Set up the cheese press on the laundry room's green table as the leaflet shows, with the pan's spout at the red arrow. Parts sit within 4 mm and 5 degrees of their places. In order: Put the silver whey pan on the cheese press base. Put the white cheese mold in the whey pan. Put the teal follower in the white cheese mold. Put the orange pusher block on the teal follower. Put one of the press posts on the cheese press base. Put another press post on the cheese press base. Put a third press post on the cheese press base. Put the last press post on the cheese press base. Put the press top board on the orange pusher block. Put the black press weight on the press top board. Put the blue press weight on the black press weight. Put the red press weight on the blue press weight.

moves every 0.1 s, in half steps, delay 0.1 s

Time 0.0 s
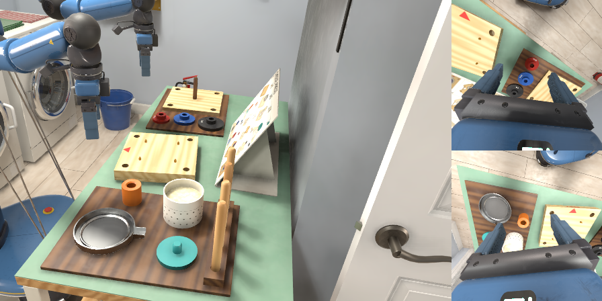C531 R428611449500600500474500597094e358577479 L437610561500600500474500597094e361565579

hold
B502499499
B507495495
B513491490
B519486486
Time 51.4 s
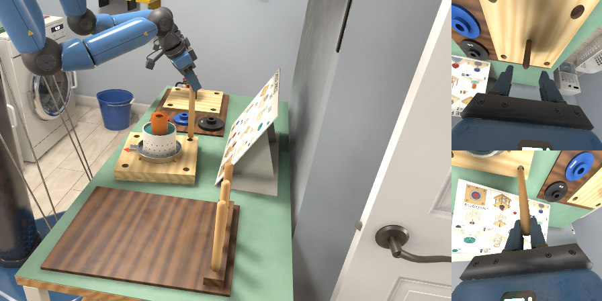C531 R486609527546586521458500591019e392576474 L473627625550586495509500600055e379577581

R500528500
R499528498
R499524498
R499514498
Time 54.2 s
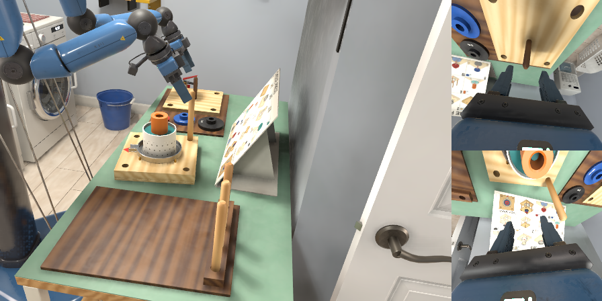C531 R480605496547587517466499594055e380579464 L473627625550586495510500600055e379577581

R535494396499510498500
R537494395499512498500
R537492395500512500500
R536494393500512500500
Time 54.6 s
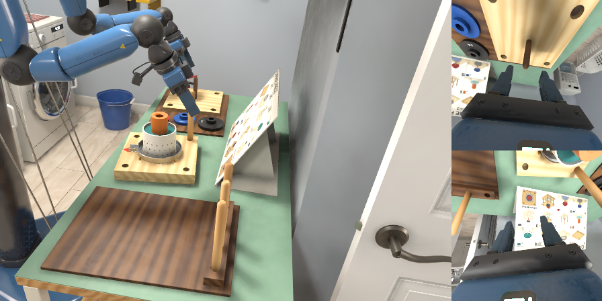C531 R488604473548586513474500597055e384578462 L473627625550586495510500600055e379577581

R537494395498512501500
R535494396498512501500
R535494396499510498500
R535494396499510498500
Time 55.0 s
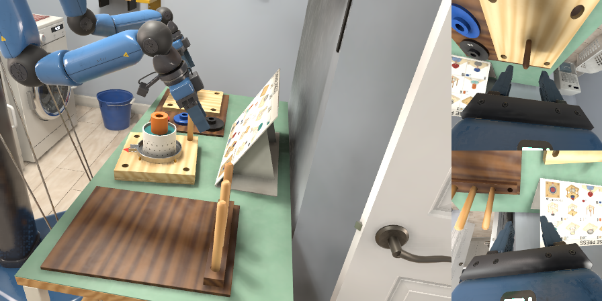C531 R496603450549587509482499598055e393577458 L473627625550586495510500600055e379577581

R535496401500512500500
R535502408498510501500
R531514434497508499500
R525522465
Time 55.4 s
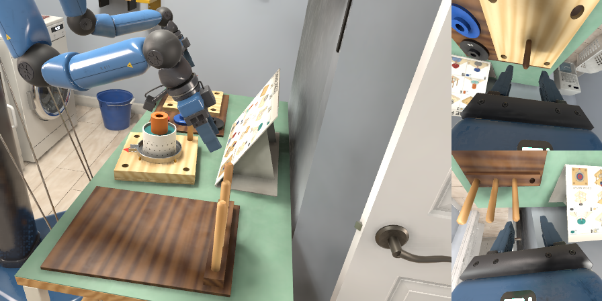C531 R504602427549587505490500599055e403573450 L473627625550586495510500600055e379577581

R514514489500502500500
R504502499
hold
hold
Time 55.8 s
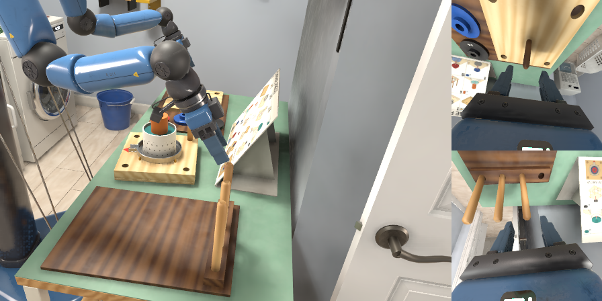C531 R508605423550587504492500600055e406572448 L473627625550586495509500600055e379577581

R510518501500500500481
R522536500
R527544501
R530546502
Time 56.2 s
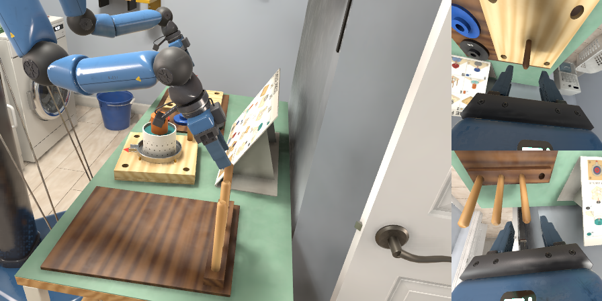C531 R509608423550587504492500600055e407571448 L473627625550586495509500600055e379577581

R524538504
R516526502
R507512500
hold
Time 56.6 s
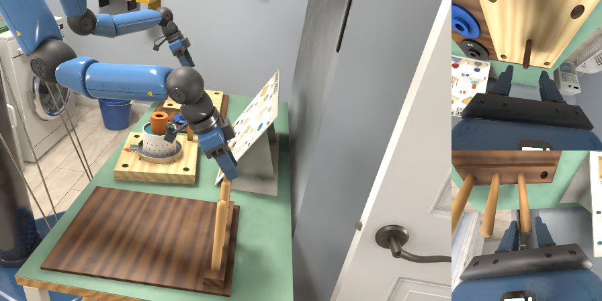C531 R515618423550587504492500600036e411569448 L473627625550586495509500600055e379577581

hold
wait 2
R500500500500500500464
hold
hold
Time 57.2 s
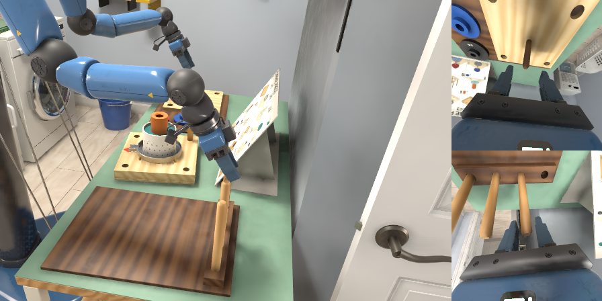C531 R516618423550587504492500600036e411569448 L473627625550586495509500600055e379577581

hold
hold
hold
hold
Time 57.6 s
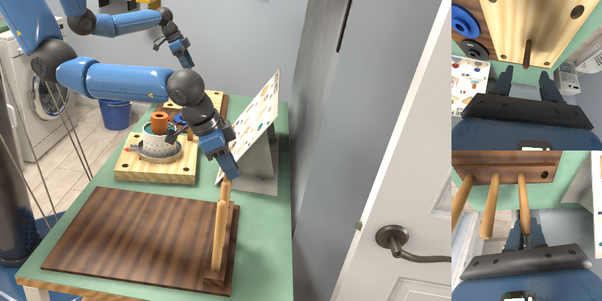C531 R516618423550587504492500600019e411569448 L473627625550586495509500600055e379577581

hold
R500476500
R498450501
R496432505
R491426515
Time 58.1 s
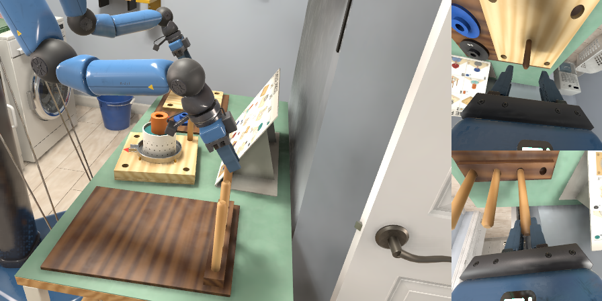C531 R515611423550587504492500600019e411569448 L473627625550586495509500600055e379577581

R476444547
R460472578
R451490594
R449500598
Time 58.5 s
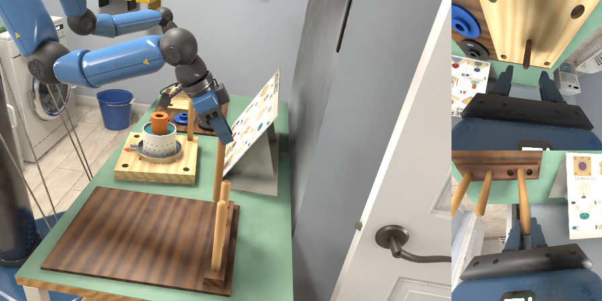C531 R509601436550587504492500600019e407572452 L473627625550586495509500600055e379577581

R450504599
R452506598
R452506595
R451506594
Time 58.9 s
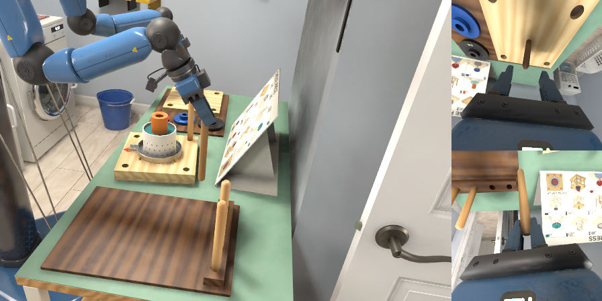C531 R498602458550587504492500600019e395576460 L473627625550586495509500600055e379577581

R453508593
R456514586
R468524561
R483530533
